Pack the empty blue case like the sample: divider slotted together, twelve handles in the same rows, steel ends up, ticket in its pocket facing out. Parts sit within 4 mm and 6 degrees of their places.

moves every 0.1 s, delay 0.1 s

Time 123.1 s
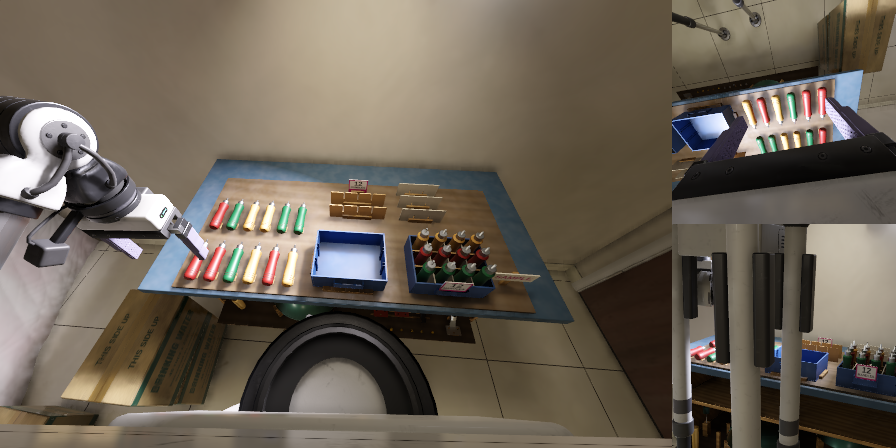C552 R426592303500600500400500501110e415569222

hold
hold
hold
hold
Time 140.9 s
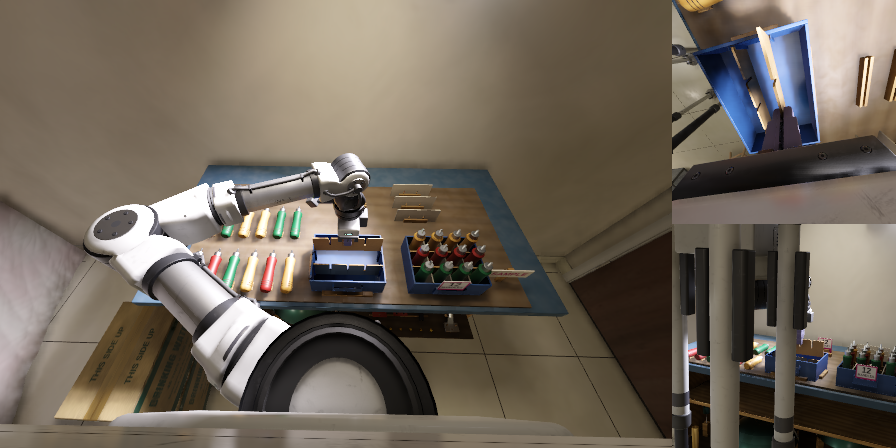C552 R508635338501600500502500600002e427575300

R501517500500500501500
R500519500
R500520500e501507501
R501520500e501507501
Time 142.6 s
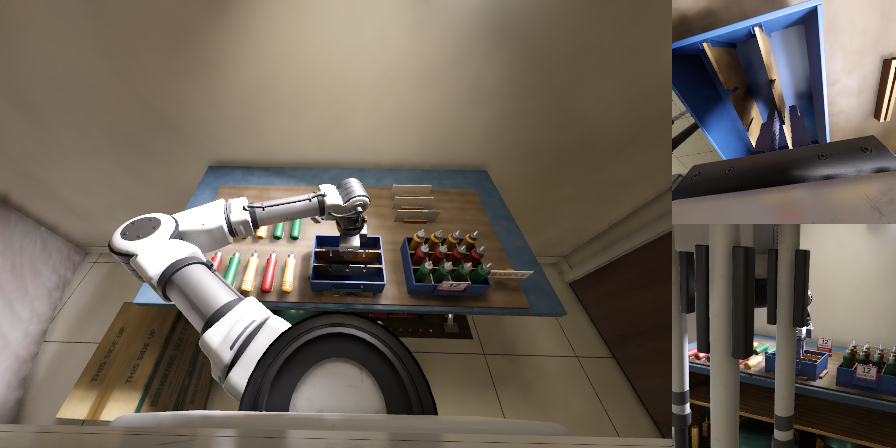C552 R509650338500600500502500600016e428582301

R501479501
R504474502
R512474507
R523478515
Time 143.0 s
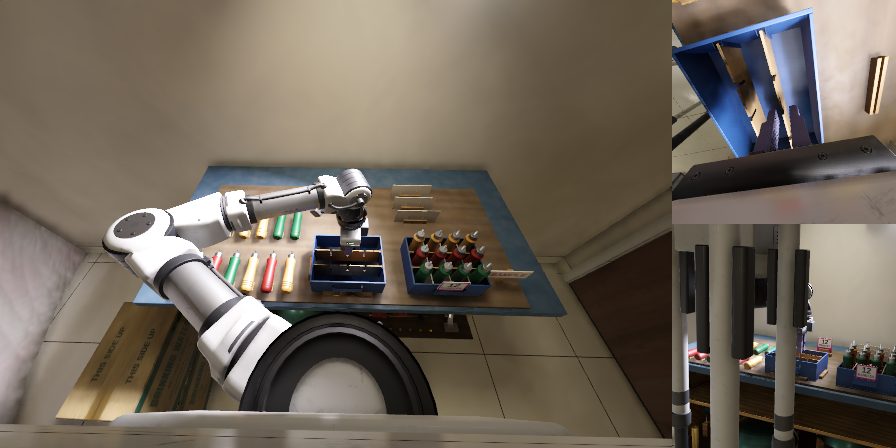C552 R510641339500600500502500600016e429577303

R533485522500500500505e528490533
R541490527e536491538
R545494530500500500510
R547496530
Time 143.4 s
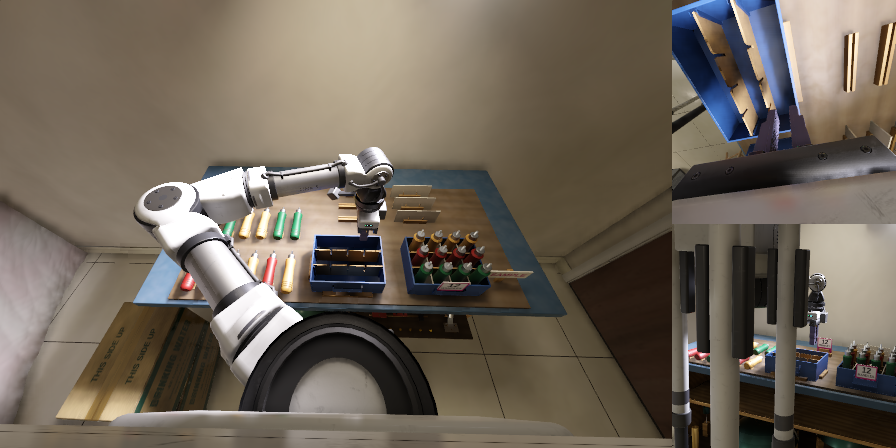C552 R524634348500600500502500600016e443573318

R547498531501499499515
R547501530e545500529
R547502530e547500526
R547504531e548502523
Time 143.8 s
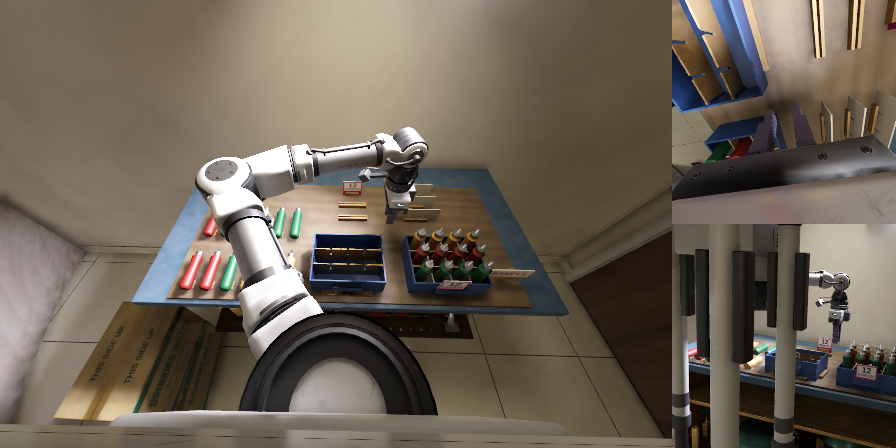C552 R543634361500600500501500600031e462575330

R546506530500500500500e548505519
R544506530e548503516
R537507525e543505512
R527505519e531503507
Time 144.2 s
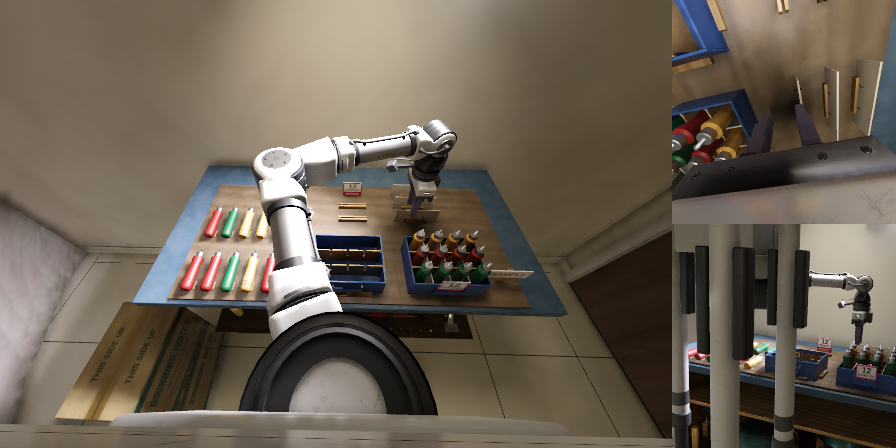C552 R562636373500600500501500600031e482576337

R516505511e518502504
hold
hold
hold
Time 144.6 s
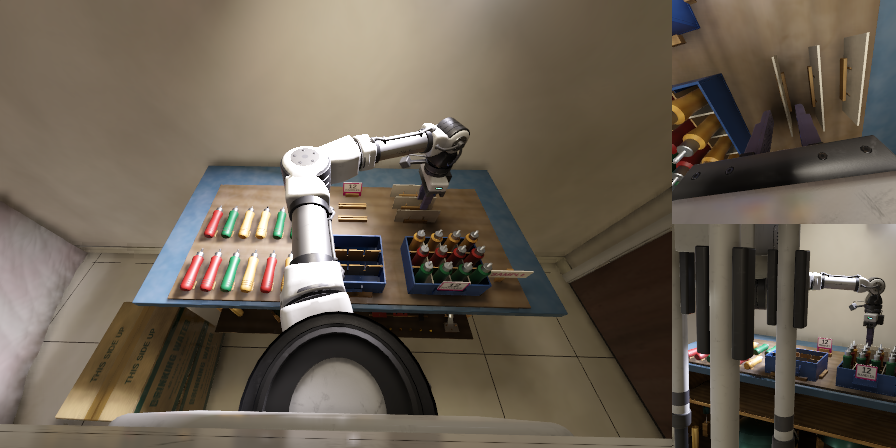C552 R568637377500600500501500600031e487576338

hold
R500507501501500500497
R501515501501500500494
R501523500
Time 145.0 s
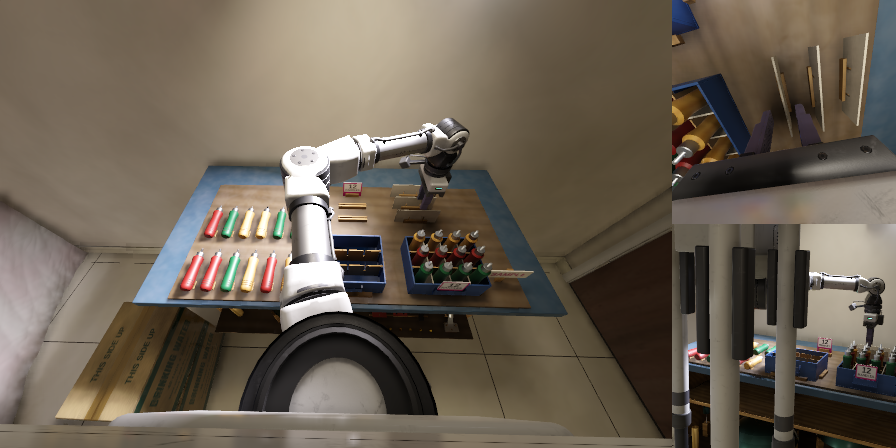C552 R568639377500600501501499600031e487578338

R500525500500500501494
R500522500
R500517500500500500496
R500511500
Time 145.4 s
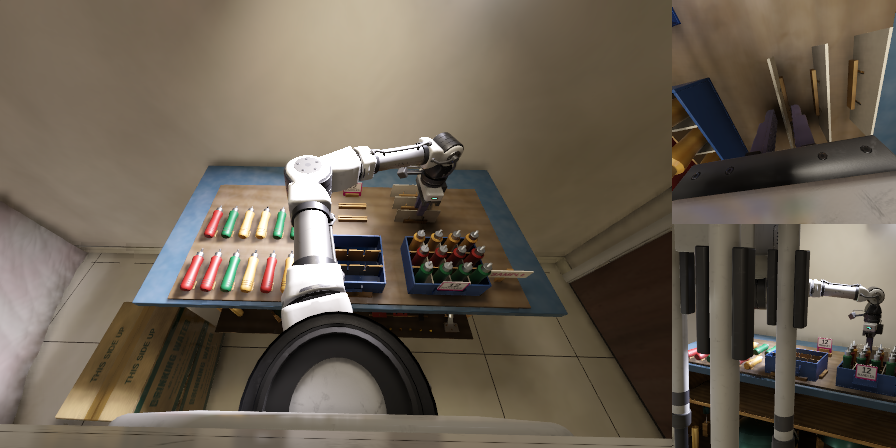C552 R568648377499600501501499600018e488583338

R500506500500500500482
hold
hold
hold
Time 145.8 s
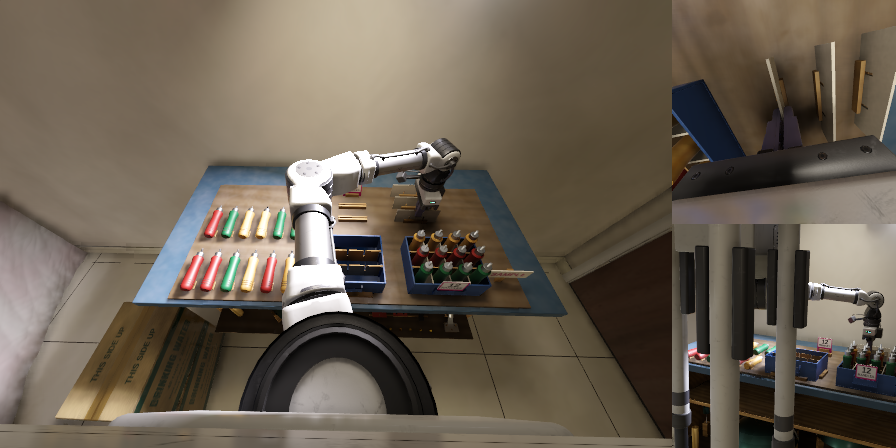C552 R568650377500600501501499600002e488584338

R500499501
R500491501e498491500
R500482500
R497475498501495500500
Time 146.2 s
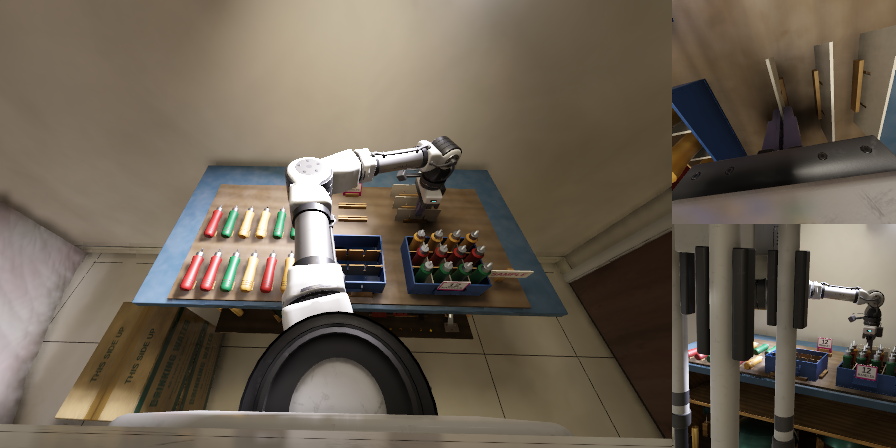C552 R568647377500600501502499600002e488580338

R492472496500490500500
R481473489499483501500
R470476483498477501500
R461481477499473501500
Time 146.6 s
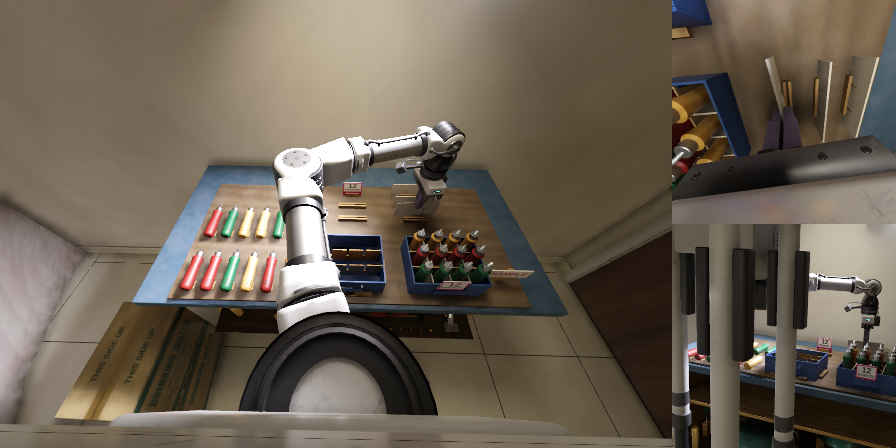C552 R561636373499600500479499598002e479576336

R455484474498472501500e455486485
R453488471498471501500
R451490471498471501500
R451492470498471502500
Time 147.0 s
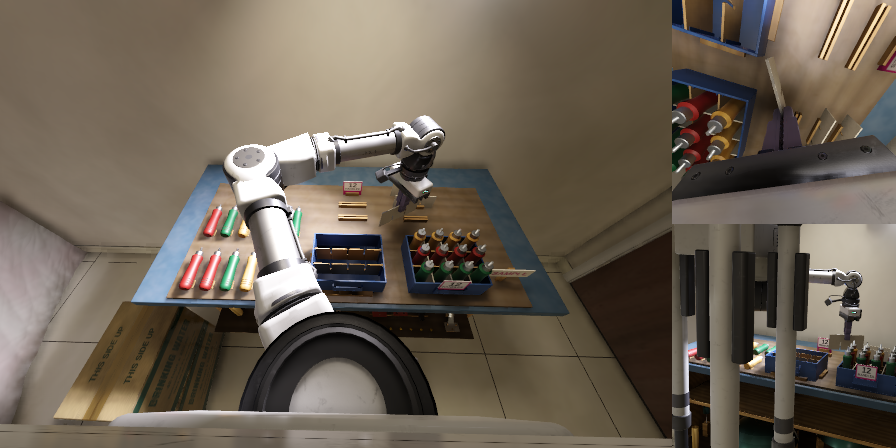C552 R542629362498600499442500581002e460571329

R451494470498472502500
R451496470498472501500e455496468
R451497470498471501500e454494463
R451499470498471501500e457496460
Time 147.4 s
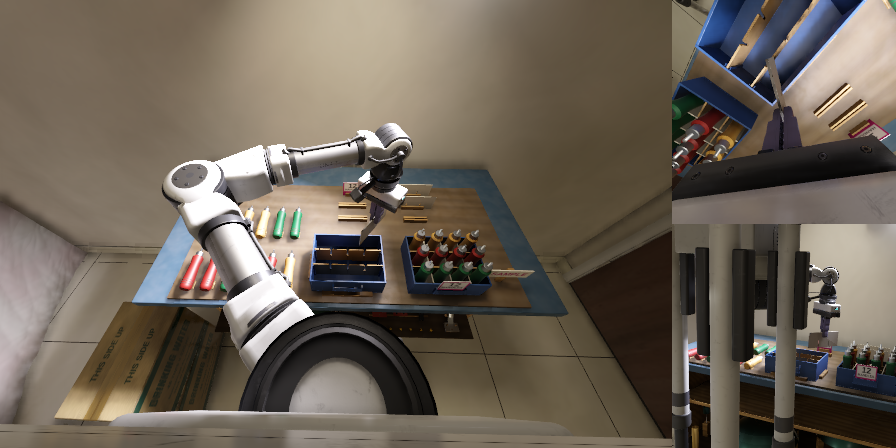C552 R522629349498600496414500552002e441571316

R451501470497472501500e461497457
R453501471498472501500
R455503472498474501500
R465504478499480501500
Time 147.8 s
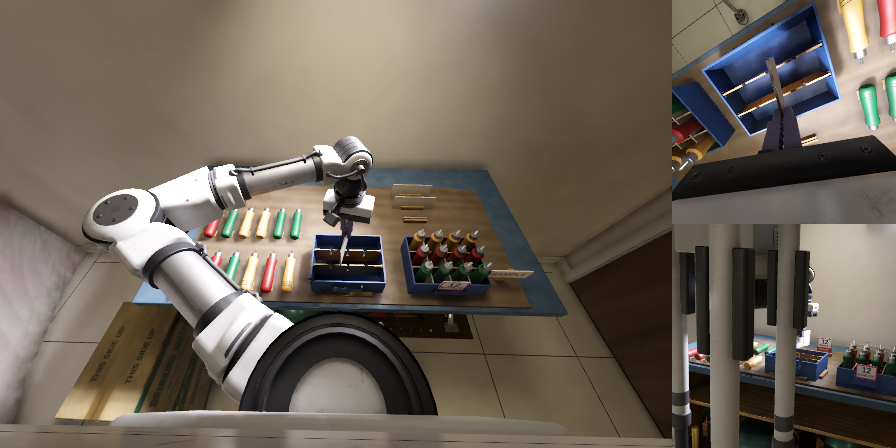C552 R503629337499600493401500515002e425570297

R476504485499486501500
R488503493499493501500
hold
hold
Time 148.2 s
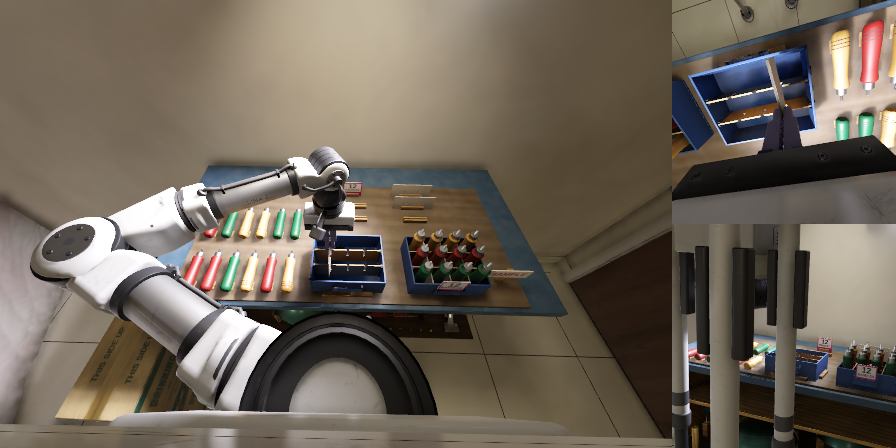C552 R496630333499600492400500502002e421570289

hold
R501501499
R501502498
R501505498
R500508499
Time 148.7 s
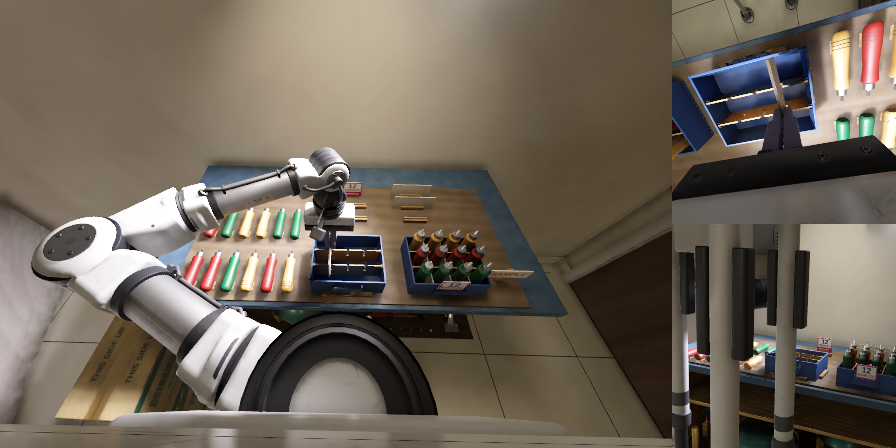C552 R497631333499600492400499502002e421571289

R500507501
R500504502501500500500
R500502502502500500500
R500502501502500500500
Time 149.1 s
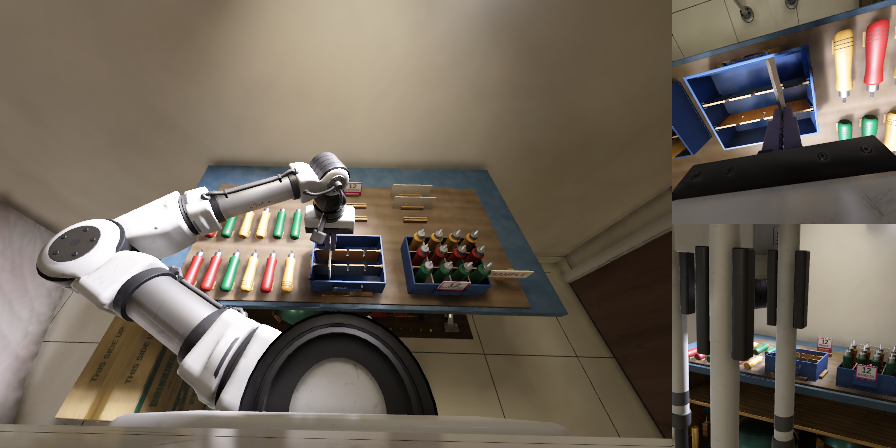C552 R497633333499600493400499502002e421572289

R500503500502500500500
R500503500502500500500
R500502500502500500500
R500502500502500500500
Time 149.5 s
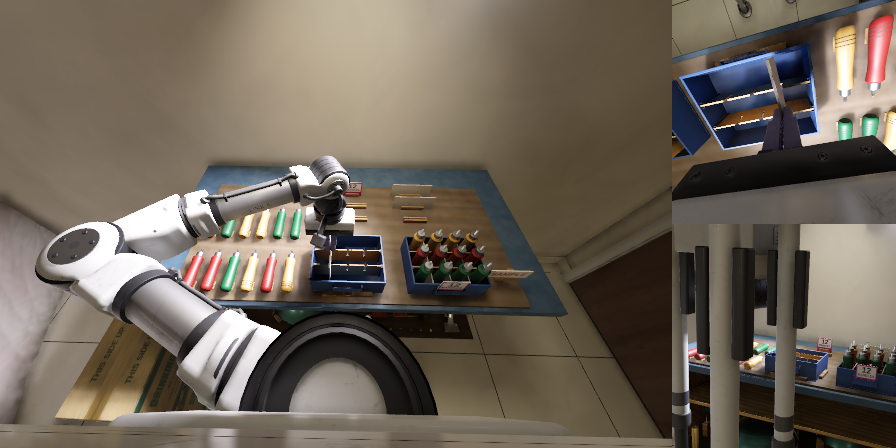C552 R497634333499600496400499502002e420572288

R500503500502500500500
R500505499502500500500
R500509499502500500500
R500513498502500500500e497503496
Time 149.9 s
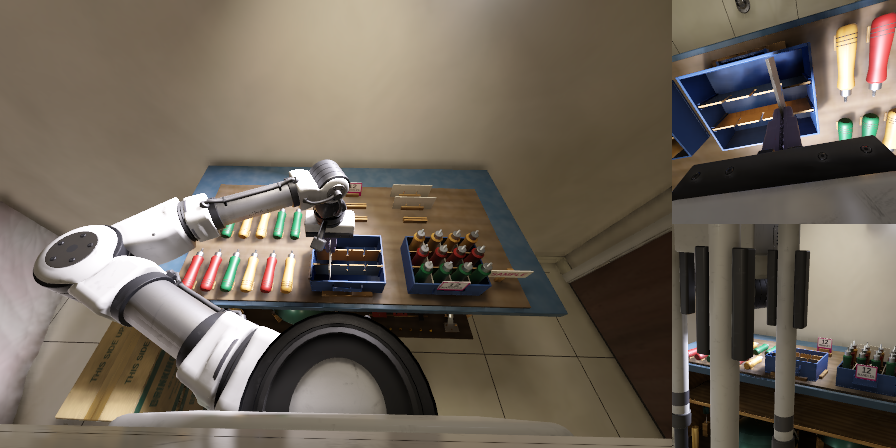C552 R497636333499600498400499502002e420574287

R500516498
R500519499501500500500
R500521500
R500520501
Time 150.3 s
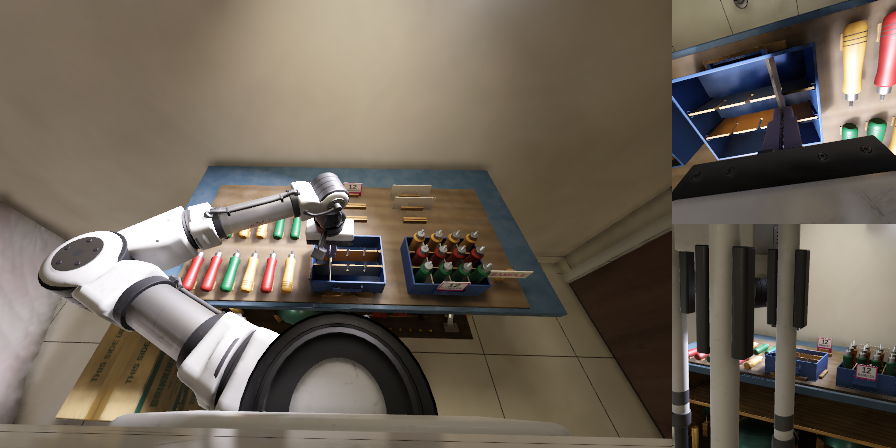C552 R497643332499600500400499502002e419577287

R500517500
R500513500
hold
R500502500
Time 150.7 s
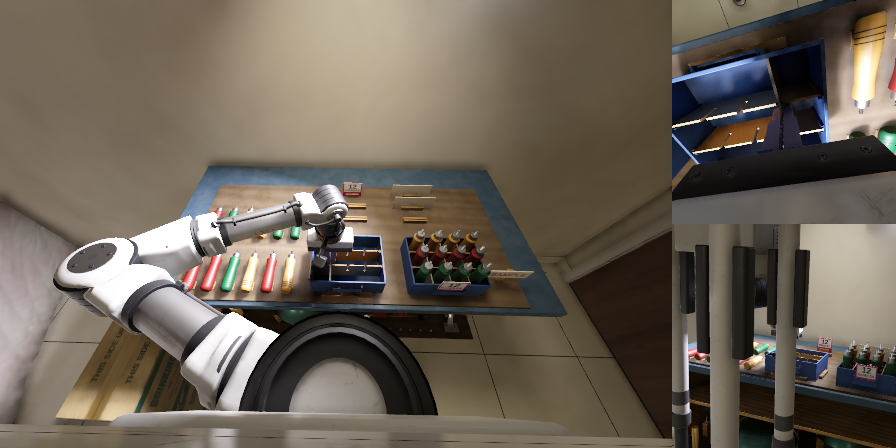C552 R496650332499600500400499502002e420580287

hold
hold
R500500500
hold
hold
hold
R500500500500500500514
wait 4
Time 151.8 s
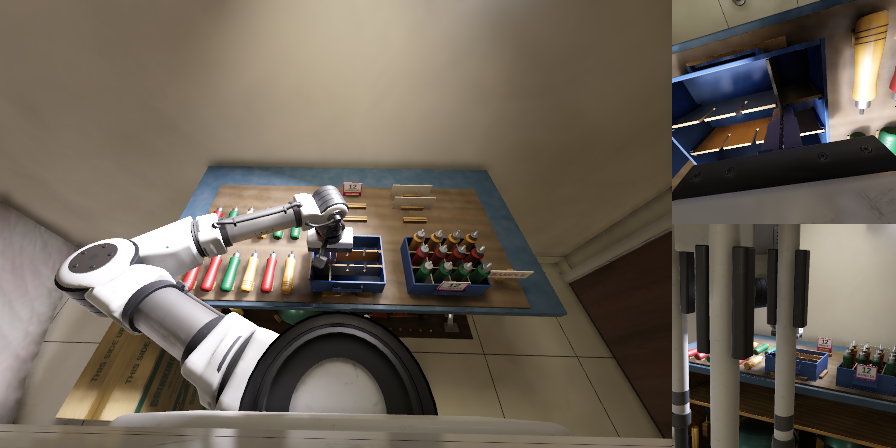C552 R496650332499600500400499502014e420580287

hold
R500497500
R500490500
R501482500500501500500
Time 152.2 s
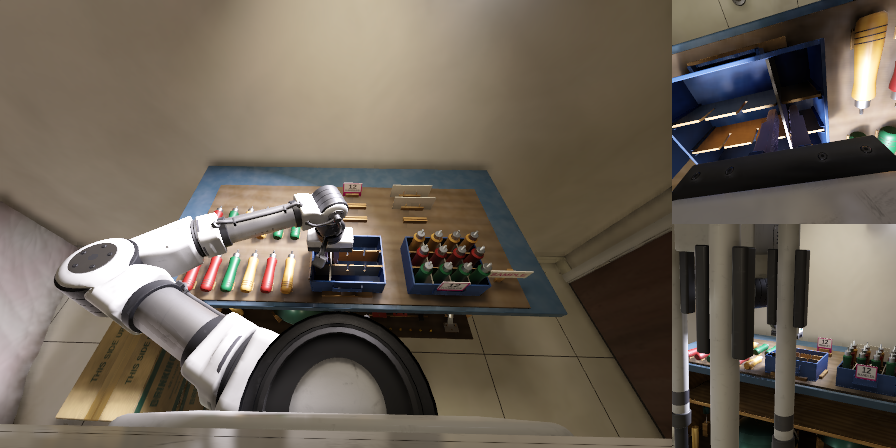C552 R496648332499600500400499502016e420579287

R504476502500503500500
R509475507500507500500
R518480516500515500500
R528485523500522500503
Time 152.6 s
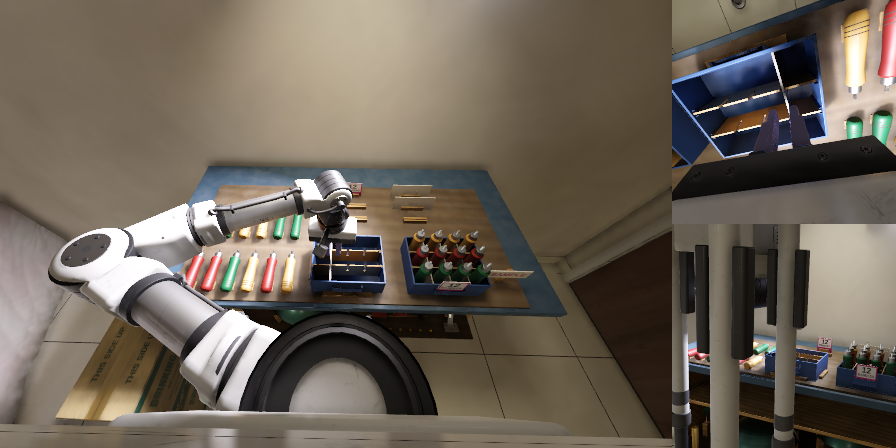C552 R500639335499600501401499513016e422575292

R535490529500526500500e526493542
R539493532500527500507e533494545
R541495534500528500500e535496543
R542497534500528499504e539502541
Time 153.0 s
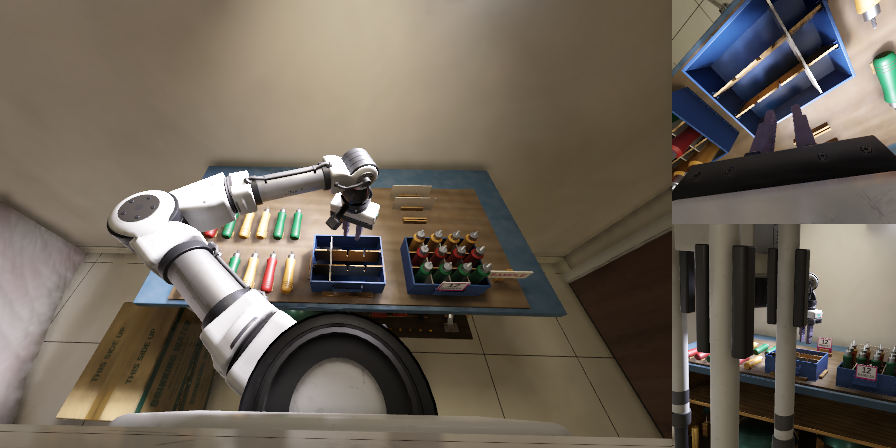C552 R516635348499600500413499549023e435573310

R543498535500528499500e539501537
R543499536501527500503
R544502536501527500500
R544501536501526499500
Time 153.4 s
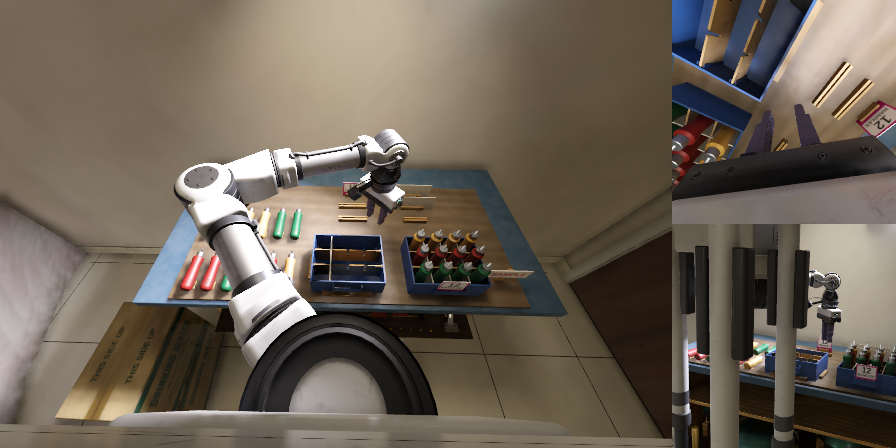C552 R533634363499600500439500579030e452574325

R543503535500526499500e547503526
R543503536500526500500e550499523
R543504536501525500500
R543505536501524499503
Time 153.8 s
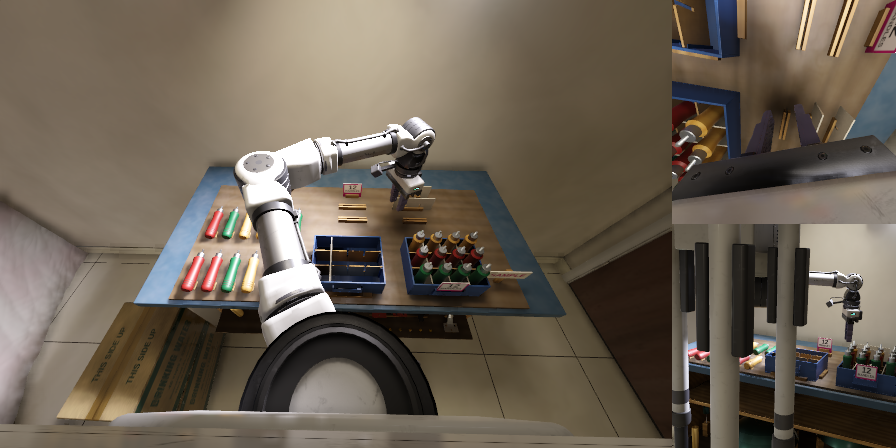C552 R551635378500600499471501596030e473575335

R542504536501522499500
R537506532501519500500
R527506524501514500500
R516505515501508500500e522498502
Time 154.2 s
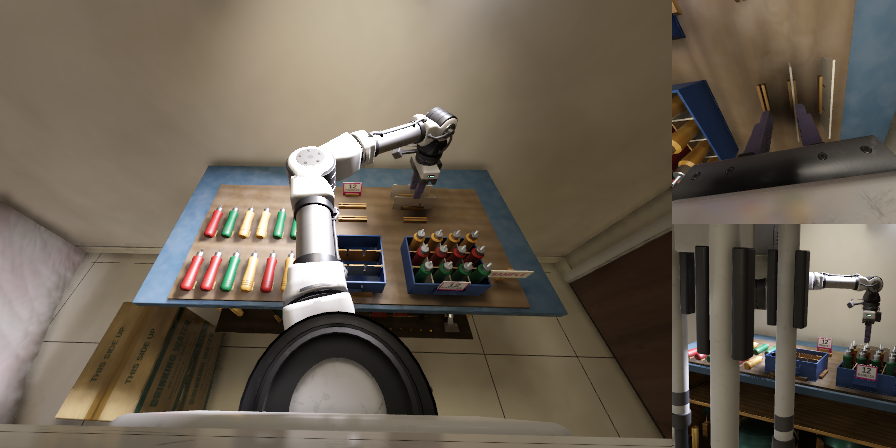C552 R567637390500600499499501600033e493577339

R506502507e508498502
R502500502501501500500e502498500
hold
hold
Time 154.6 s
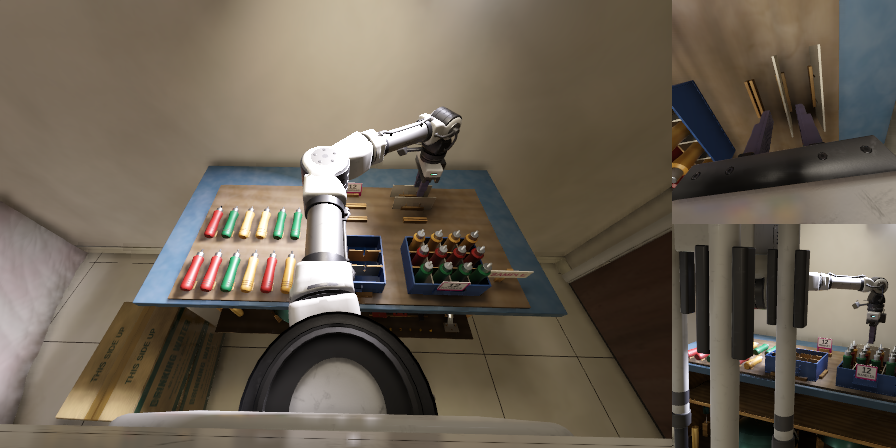C552 R569638392500600500502500600033e496577339

R499507501500500499495
R499515501501500499492
R499522501
R500523501501500500494
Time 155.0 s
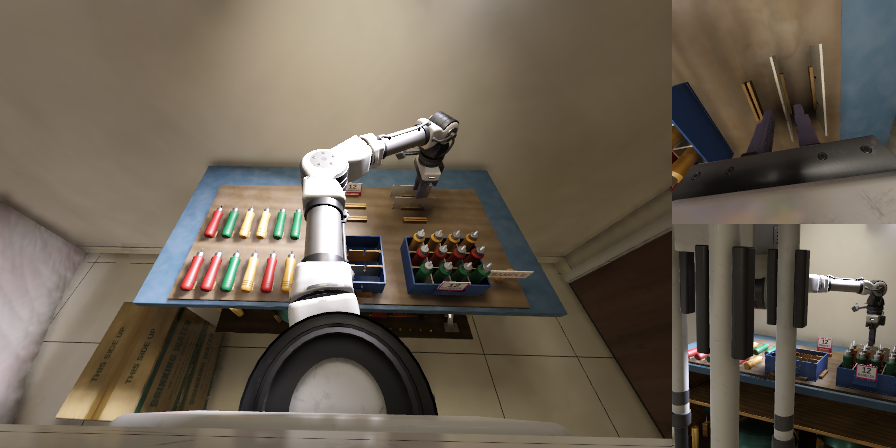C552 R568643392501600501502499600025e495580339

R500521500
R500517500500500500496
R500511500
R501505500500500500482
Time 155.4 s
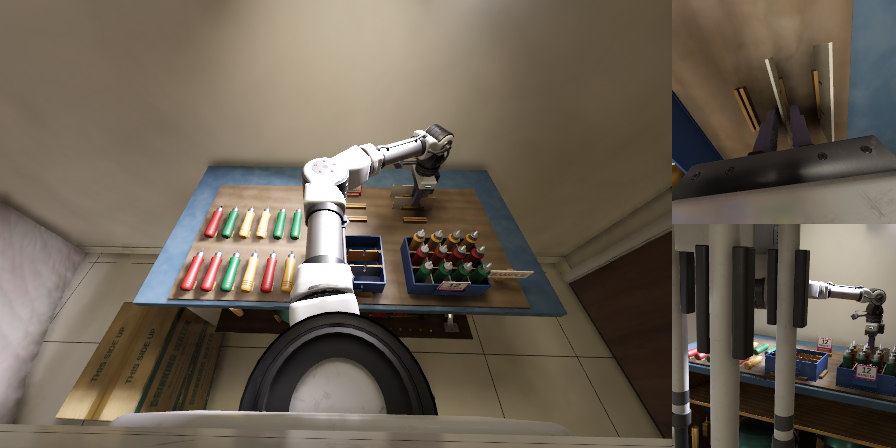C552 R568650392501600501502499600018e496584339

hold
R500500500
hold
R500499500
R500491500
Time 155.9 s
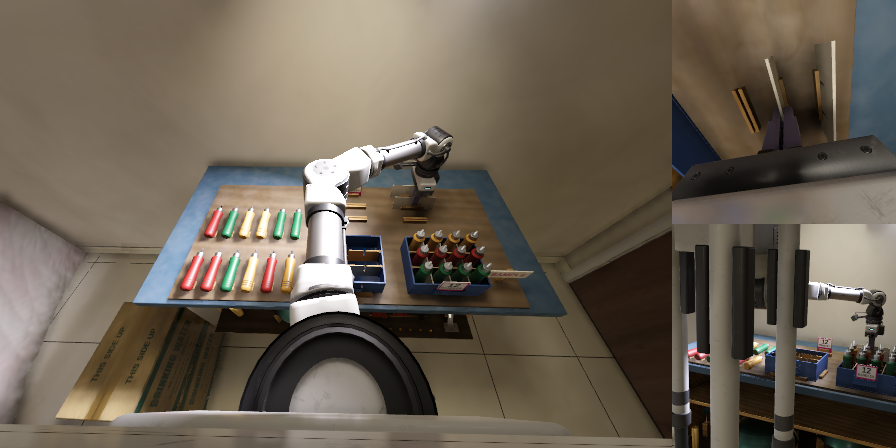C552 R568651392501600501502499600002e496584339

R499483500500499500500e499489501
R497476498500495500500e496485501
R493473494500490501500e490483500
R484475485499483501500
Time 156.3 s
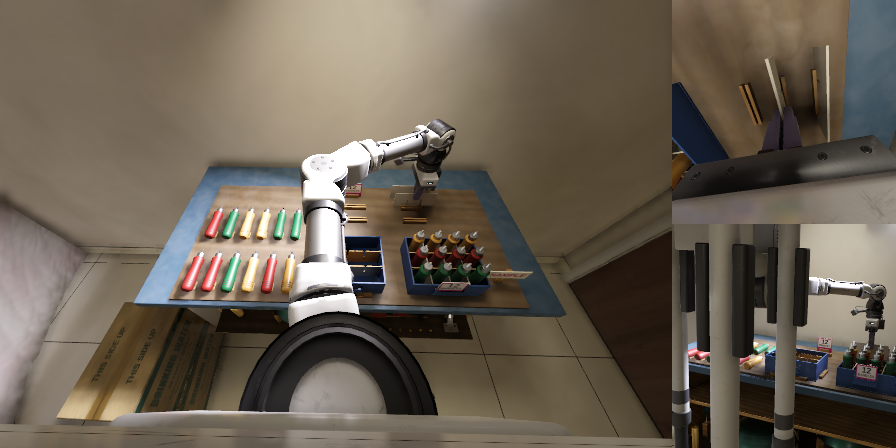C552 R567642391500600501495499600002e493579339

R475479476498477501500
R467482469498473501500
R463486464498472502500
R460489461498471502500e452492486
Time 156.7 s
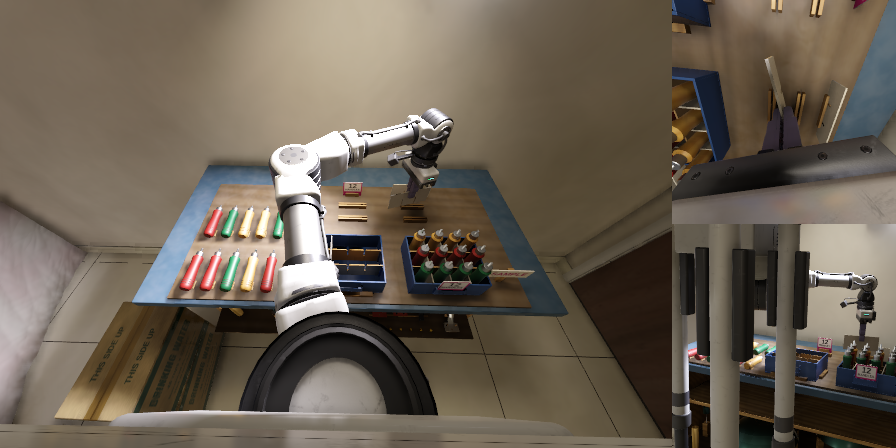C552 R555633379499600500460500592002e477574336

R459491460498471501500e452492483
R459493460498471501500e453494480
R459495459497471501500e454497477
R459495459497471501500e455496474
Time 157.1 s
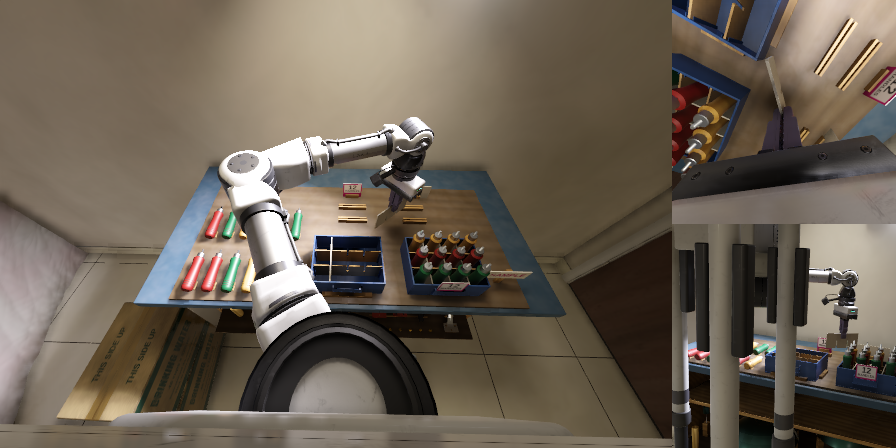C552 R538632363498600497427501568002e458573328

R459495459498472502500e456494471
R459497459498472502500e457497468
R459498460498471501500e460497465
R460500460497471501500e459498461
